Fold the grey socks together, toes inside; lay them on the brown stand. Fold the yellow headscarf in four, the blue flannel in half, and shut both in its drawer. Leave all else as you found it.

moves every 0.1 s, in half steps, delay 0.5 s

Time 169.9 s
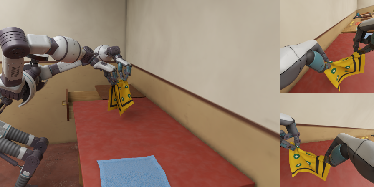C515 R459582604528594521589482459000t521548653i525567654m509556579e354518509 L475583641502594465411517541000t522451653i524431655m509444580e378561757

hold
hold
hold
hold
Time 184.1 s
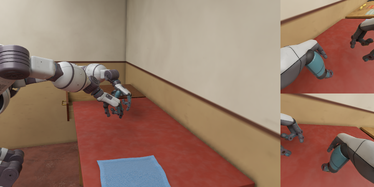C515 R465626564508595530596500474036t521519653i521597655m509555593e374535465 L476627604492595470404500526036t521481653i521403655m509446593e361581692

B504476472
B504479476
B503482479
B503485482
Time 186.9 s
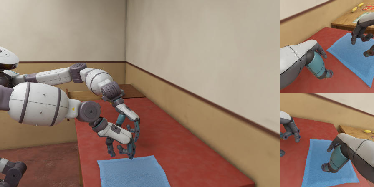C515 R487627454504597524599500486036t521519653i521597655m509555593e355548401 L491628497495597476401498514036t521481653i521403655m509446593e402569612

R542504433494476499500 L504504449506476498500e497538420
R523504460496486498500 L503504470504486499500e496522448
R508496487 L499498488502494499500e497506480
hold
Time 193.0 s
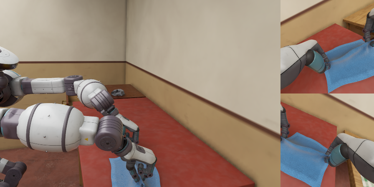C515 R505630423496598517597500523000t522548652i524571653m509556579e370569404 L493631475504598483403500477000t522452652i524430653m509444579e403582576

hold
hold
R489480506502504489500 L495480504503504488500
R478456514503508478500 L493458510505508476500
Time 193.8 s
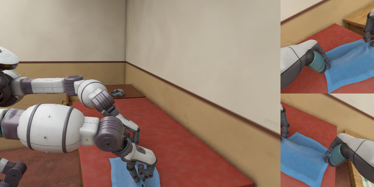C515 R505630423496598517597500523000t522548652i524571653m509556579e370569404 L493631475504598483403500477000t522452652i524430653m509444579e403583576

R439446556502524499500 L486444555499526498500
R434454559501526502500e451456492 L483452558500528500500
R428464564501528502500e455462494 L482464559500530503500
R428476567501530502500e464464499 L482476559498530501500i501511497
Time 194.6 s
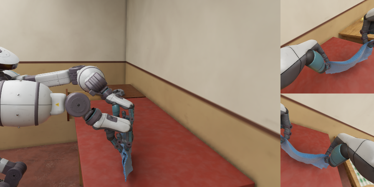C515 R486608439518597517598482496000t521548652i524571653m509556579e343553391 L488608490517597482402518504000t523452652i525430654m509444579e403571605

R431502574500530503500 L481500554498530501500t499488496
R432502576501530504500 L480500553498530501500
R432502576501530504500 L481502552498530501500
R434502575500530503500 L480500547498530501500e484520549
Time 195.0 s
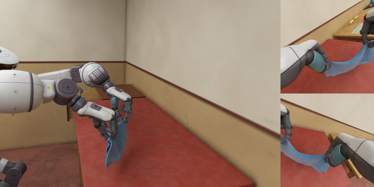C515 R471604453522597513595482475000t521548652i524571653m509556579e336547391 L484605501513597479405518525000t523453652i524430654m509444579e400572623

R439502568500528503500 L482502543501528502500
R449502558498522504500 L485500536501522502500
R471502534498514504500 L491502522500514503500
hold
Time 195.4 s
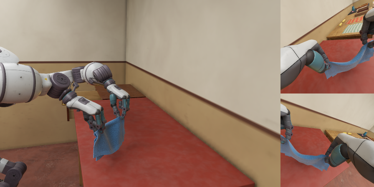C515 R457604467525597508587482455000t520549652i524571653m509556579e337539396 L480605512508597477413518545000t524453652i525430654m509444579e397577637

R500502500
hold
R500500500501500502500
hold
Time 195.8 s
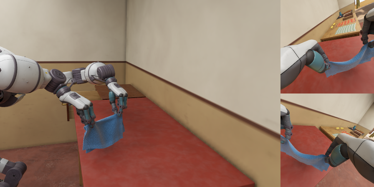C515 R444604481526597503577481439000t520549652i524571653m509556579e342527406 L476605521503597476423518561000t524453652i525430654m509444579e394581646

L500500503
hold
hold
hold
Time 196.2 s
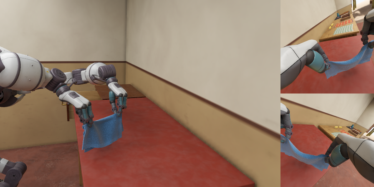C515 R443604482525597502576482437000t520549652i524571653m509556579e343525408 L475605522502597476424517563000t524453652i525430654m509444579e394582646

hold
B500501501
B500503504
B500507508
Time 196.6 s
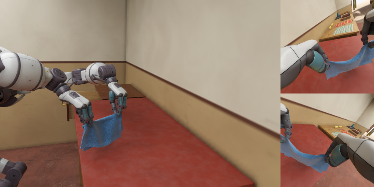C515 R443604483524597503576483437000t520549652i524571653m509556579e343525408 L475605522502597476424517563000t524453652i525430654m509444579e394582647

B500510512
B500513516
B500516520
B500519523
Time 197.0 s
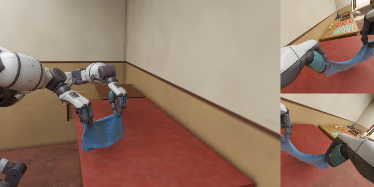C515 R443604483524597503576483437000t520549652i524571653m509556579e343525408 L475605522502597476424517563000t524453652i525430654m509444579e394582647

B500521526
B500524529
B499526533
B499529536
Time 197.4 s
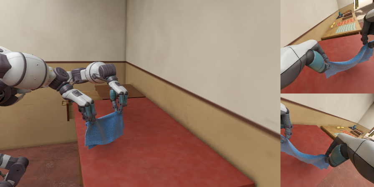C515 R444604492524597503578483440000t520549652i524571653m509556579e347525415 L475605533502597476422517560000t524453652i525430654m509444579e390582654

B499531539
B499533540
B499535543
B499537545
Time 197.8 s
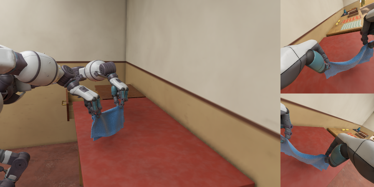C515 R447604514524597505582483446000t520549652i524571653m509556579e356525430 L475605557504597476418517554000t524453652i525430654m509444579e381582672

B499538547
B499539548
B499540550
L500500500502500499500 B499541551
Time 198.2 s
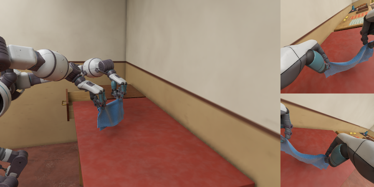C515 R447604547523597508588483455000t520548652i524571653m509556579e366525454 L471605593507597476412517545000t523453652i525430654m509444579e365582697

B498541551
B498542551
B498542552
B499542552
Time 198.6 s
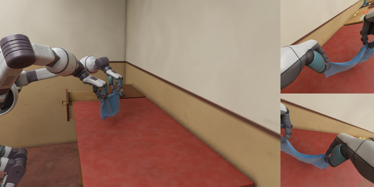C515 R443604588522597511593483467000t521548652i524571653m509556579e375525484 L460605637510597478407517533000t523453652i525430654m509444579e341582726

B499541551
B499540550
L499498498 B499540549
B499539548
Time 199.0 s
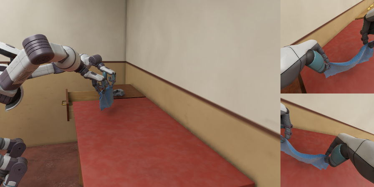C515 R432605631520597514597483481000t521548652i524571653m509556579e380525519 L442606682513597480403517519000t523453652i525430654m509444579e311582752

B499538547
B498536545
B499534543
B499533540
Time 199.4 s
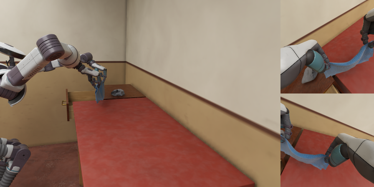C515 R415605673518597516598483496000t521548652i524571653m509556579e380525554 L418606725516597482402517505000t522453652i525430654m509444579e278582775

B499531538
B499528535
B500526532
B500523529
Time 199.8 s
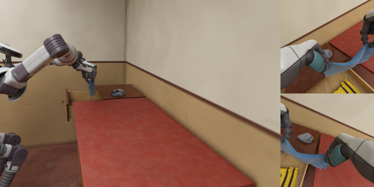C515 R394604709516597519598483509000t521548652i524571653m509556579e376525586 L389605760519597484402517491000t522452652i525430654m509444579e244582791

B500521525
B500518522
B500515519
L502500499 B500512515
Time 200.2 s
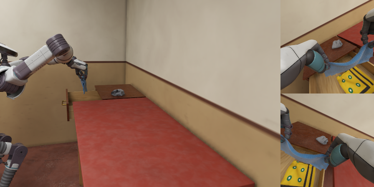C515 R373604735513597520596483520000t522548652i524571653m509556579e369525611 L363605786520597486404517480000t522452652i525430654m509444579e215582800

B500509511
B500506507
B500503504
hold
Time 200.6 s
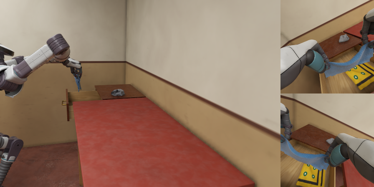C515 R358604752512597521595483527000t522548652i524571653m509556579e362525628 L343605802521597488405517473000t521452652i525430654m509444579e195582805

hold
hold
hold
hold
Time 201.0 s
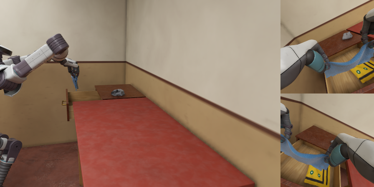C515 R350604760511597522594482530000t522548652i524571653m509556579e359525636 L334605808522597489406517470000t521452652i525430654m509444579e186582807

hold
hold
hold
hold
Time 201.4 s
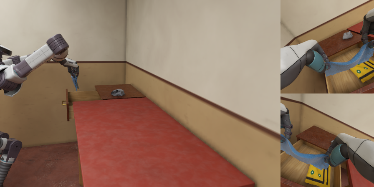C515 R350604760511597522594483530000t522548652i524571653m509556579e359525636 L334605809521597489406517470000t521452652i525430654m509444579e185582807

hold
hold
R497530500 L496530498
R493564498500498500500 L492564499500498500500
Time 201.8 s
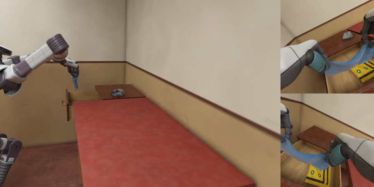C515 R350604760511597522594483530000t522548652i524571653m509556579e359525636 L334605809521597489406517470000t521452652i525430654m509444579e185582807

R492596499 L489596498e475544506
R490606500500498500500 L489604498499498498500e476546505
R489610498500498500500 L486610495e478552504
R488608497 L486606495500498500500e480554503
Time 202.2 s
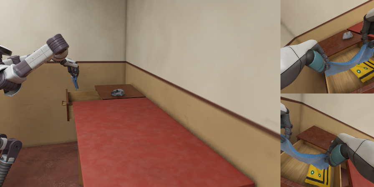C515 R350604760511597522594483530000t522548652i524571653m509556579e359525636 L334605809521597489406517470000t521452652i525430654m509444579e185582807

R490606497 L491606494e486552501
R496602498 L498600501e494550499
R518590504500498503500 L518590507498500501500e515540496
R540576513 L538578514498500504500e542536493
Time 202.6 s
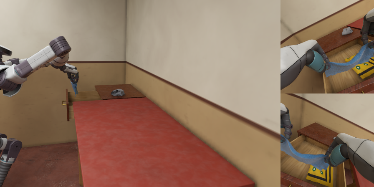C515 R348621760511597522593483531000t522548652i524571653m509556579e362530642 L332622808522597489407517469000t521452652i525430654m509444579e181590808

R556564518499500506500 L555566516e560528490
R562562519498500507500 L562562519499500506500e572528486
R564560522497500510500 L564562522499498508500e580524483
R564562522498500511500 L564564522496498511500e588524477
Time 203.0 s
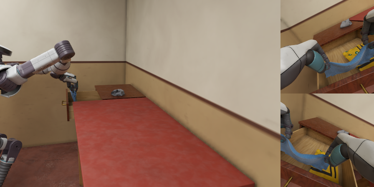C515 R346643759511597522593482532000t522548652i524571653m509556579e365538653 L330644808522597489407517468000t521452652i525430654m509444579e178601808

R566566521496500515500t501510497 L564570522494500515500
R564568519495500516500 L564570522493500518500
R559562518493500518500 L558562517496500518500
R550548517495500516500 L549550516498500517500
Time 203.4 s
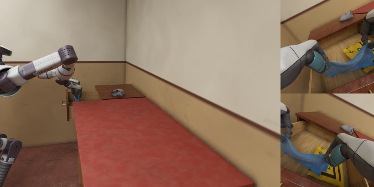C515 R356658763507598521594486533000t522548652i524571653m509556579e369546656 L339659811519597488406514468000t521452652i525430654m509444579e190607806

R545534516496500515500 L545536516496500515500
R538526514498500514500 L541528514495498514500
R527516510499500508500t500504498i500496499m500500502 L528518507499500508500t501495498i501505498m500500502
Rt500492500i499506501m500500506 Lt500506500i499494500m500500505
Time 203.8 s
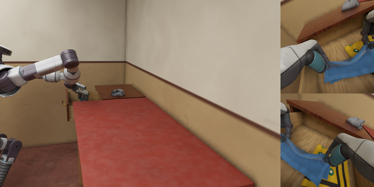C515 R369671767497599517594497533000t522548652i524571653m509556579e372554658 L352672816509598483406503467000t521453652i525431654m509444579e209613800

R501496502t499485501i498512501m500497510 L501498502t500514501i498486501m500503510
R500494500t500485501i498513501m499499510 L500496503t500516501i498485501m499501511
R503498500m499500507 L503498500t500511501
R504500499t500496500m500500503 L503500500t500504500i499497500m500500503
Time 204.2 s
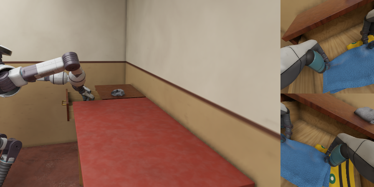C515 R378680770486598513594509533000t522548652i524571653m509556579e373558661 L361681819498598480406491467000t521453652i525431654m509444579e228616790

Rm500500502 L503498500m500500502
R501496502
R501498502i500499500 L503498500
R504498502 L503498500
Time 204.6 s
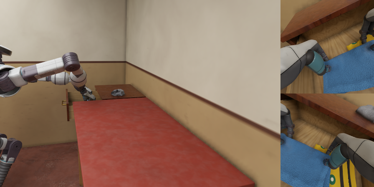C515 R379680771485598513594510533012t521535653i523581654m509553589e373558661 L362681819496598480406490468011t521465653i523419655m509447589e231616789

R503500500
hold
hold
hold
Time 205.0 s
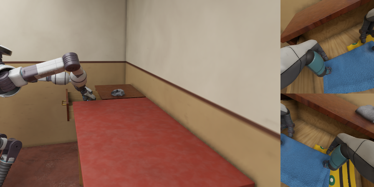C515 R380680771485598513594510533017t521531653i523585655m509554592e373558661 L363681819496598480406490467017t521468653i523415655m508446593e232615788

R494486499t500498500i500503500
R485474496t500495500i499505500
R464476492502500496500 L500500500
R446490485502500493500
R438500484503500490500
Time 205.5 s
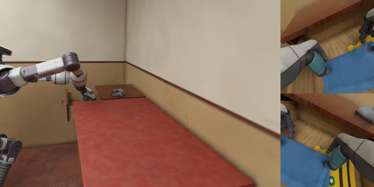C515 R380680771485598513594510533017t521531653i523584655m509554592e373558661 L363681819496598480406490467017t521468653i523415655m508446593e232615788

R442506486501500492500
R457512490501500494500
R477518492
R492520496
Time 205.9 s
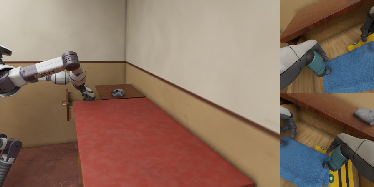C515 R377676770486598514594509533023t521527653i522589655m509554593e373556659 L363681819496598480406490467017t521468653i523415655m508446593e232615788

R497522500
R498520501
R500520500
R500512500
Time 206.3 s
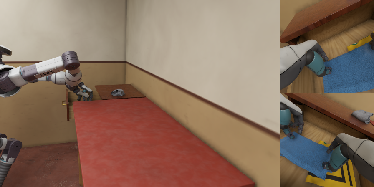C515 R366677767492598515594503533025t521527653i522589655m509554593e372556661 L363681819496598480406490467017t521468653i523415655m508446593e232615788

hold
hold
hold
hold
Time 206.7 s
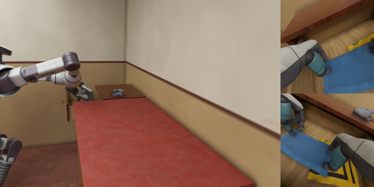C515 R365681767492598515594503533025t521527653i522589655m509554593e373558662 L363681819496598480406490467017t521468653i523415655m508446593e232615788

R504504499500498500500
R509504498500494500500t500500501
R513504498500492500500
R514502499500492500500
R516502498500494500500i500502500
R516502498500494500500
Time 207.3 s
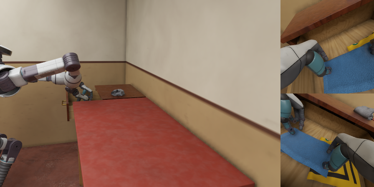C515 R365683767492598516594503533024t521527653i522589655m509554593e373559663 L363681819496598480406490467017t521468653i523415655m508446593e232615788

hold
R504502499500498500500t500501499
hold
Ri499502501
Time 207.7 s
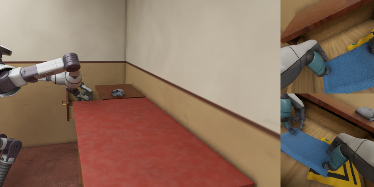C515 R366683767491598515593503537024t521526654i522588654m509554593e373559661 L363681819496598480406490467017t521468653i523415655m508446593e232615788

hold
hold
hold
Ri500498500
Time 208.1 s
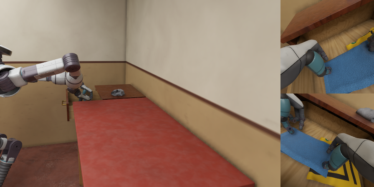C515 R368683766491598515592503540024t521527653i522589654m509554593e374559659 L363681819496598480406490467017t521468653i523415655m508446593e232615788

Rt500506499i501492498m500500499
Rt501514498i502484497m500500497
Rt501522495i503478494m500499496
Rt501520495i503481495m500500496
R498498501t501515496i502487496m500500496
Ri502489497m500500496
Rt501513496i502488496m500500496
Ri502488497m500500496
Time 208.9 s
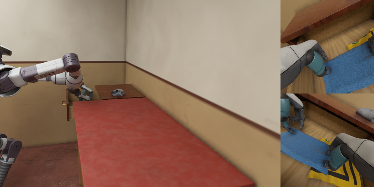C515 R369683766491598515592502540010t522536652i524578653m509554590e374560659 L363681819496598480406490467017t521468653i523415655m508446593e232615788

Rt500510498i501491498m500500496
Rt500507499i501494499m500500496
Rt499504500i500496500m500501497
Rt499502500i500498500
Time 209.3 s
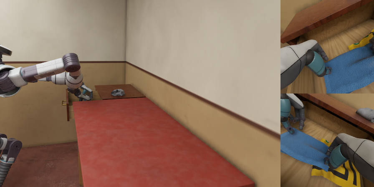C515 R368683766491598515592503540000t523544651i525571652m509554585e374559659 L363681819496598480406490467017t521468653i523415655m508446593e232615788

Rt499501500i500499500m500502499
Rm500501501
Rt499500500i500500501m500500503
Ri500501500m500499505
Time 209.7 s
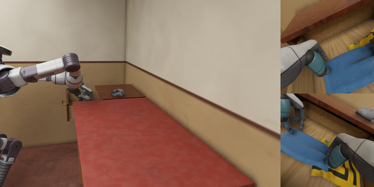C515 R368683767491598515592503540000t522543652i525571653m509554580e374559659 L363681819496598480406490467017t521468653i523415655m508446593e232615788

Rt500499500i500501500m500499505
Rm500500505
Ri500500501m500500504
Rm500500504
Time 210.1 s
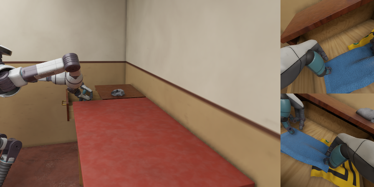C515 R368683767491598515592503540001t522542652i524572654m509556579e374559659 L363681819496598480406490467017t521468653i523415655m508446593e232615788

hold
Rt500500501i500501500m500500502
hold
Rt500499500i500502500m500500502
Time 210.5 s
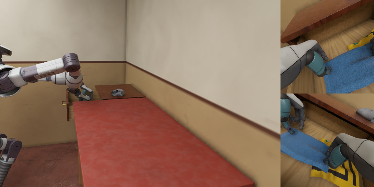C515 R368683767491598515592503540002t522541652i524573654m509555586e374559659 L363681819496598480406490467017t521468653i523415655m508446593e232615788

R500502500t500496500i499505500m500500502
Rt500494500i499507500m500500503
Ri499507500
Rt500496500i499506500
hold
Rt500494500i499507500
